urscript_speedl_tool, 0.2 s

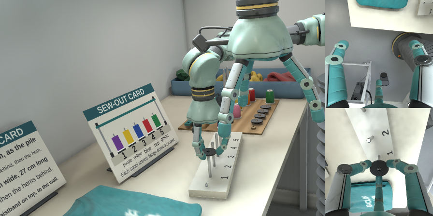R 79 400 873, 0 100 0, 43 0 -90, 39, tips 0 -28 146, 24 14 147, -23 14 146. L 135 185 523, 0 100 0, -13 0 99, 142, tips 0 82 147, 71 -41 147, -71 -41 147. Camera 506, -3 29 96, 99 11 0

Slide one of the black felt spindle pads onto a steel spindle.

speedl(in_tool([0.002, 0.000, 0.083, 0.00, 0.00, 0.00]), a=5) # right
rq_move(211) # right
set_thumb([0.000, 0.000, 0.000]) # right
set_index([0.000, 0.000, 0.000]) # right
set_middle([0.000, 0.000, 0.000]) # right
speedl(in_tool([0.000, 0.000, 0.000, 0.00, 0.00, 0.00]), a=5) # left
rq_move(0) # left
set_thumb([0.000, 0.000, 0.000]) # left
set_index([0.000, 0.000, 0.000]) # left
set_middle([0.000, 0.000, 0.000]) # left
